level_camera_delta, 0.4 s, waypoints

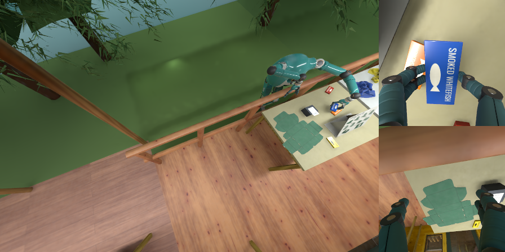R 1124 1327 923, 7 97 -24, 96 -1 27, 126, tips 0 -75 146, 12 74 147, -12 74 147. L 1792 1543 859, 0 100 -1, -81 0 59, 57, tips 0 37 145, 12 -37 147, -12 -37 146. Base. Camera 1616, -6 92 38, 100 7 0

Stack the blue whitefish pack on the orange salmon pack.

R500500500t500500500i500500500m500500500 L557498465500534499485t500489498i500509499m500508499 B500500500
